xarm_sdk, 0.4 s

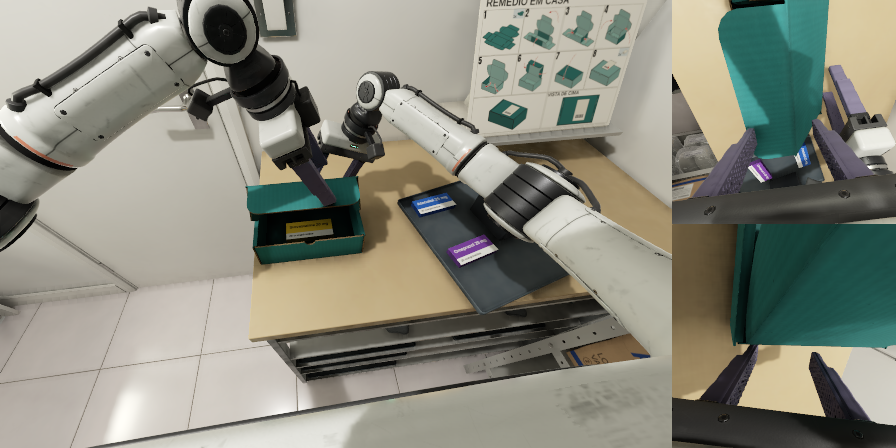R 619 -52 901, 9 38 -92, -4 93 37, 70. L 486 -35 1044, 14 -35 -92, 99 5 13, 76. Base. Head -8 52. Camera 144 -10 1352, 61 -9 -79, -14 -99 0
right.set_servo_cartesian([618.6, -51.9, 901.0, 157.9, 5.7, -179.9])
right.set_gripper_position(466)
left.set_servo_cartesian([485.7, -35.4, 1044.2, 171.8, 21.0, 89.9])
left.set_gripper_position(507)
base.move(0.0, 0.0, 0.0)
head.move(-8.0, 52.1)

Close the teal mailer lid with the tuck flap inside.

right.set_servo_cartesian([607.6, -52.1, 895.3, 157.9, 5.0, -179.9])
left.set_servo_cartesian([487.7, -34.7, 992.9, 172.6, 21.0, 89.9])
left.set_gripper_position(508)
head.move(-8.1, 52.0)
